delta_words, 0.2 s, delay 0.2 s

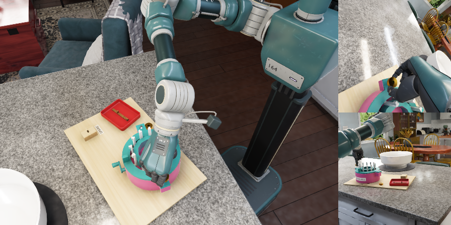R -17 599 309, -2 100 5, -34 4 -94, 10, tips 15 30 124, 15 67 125, 6 43 71, -10 40 63, -21 38 55. Base. Camera 721, 0 75 66, 100 1 0

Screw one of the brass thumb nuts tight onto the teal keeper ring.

R left 1 down 6 tipaway 0 close 10t501508498i501493498m500500500r500500500l500500500 B500500500
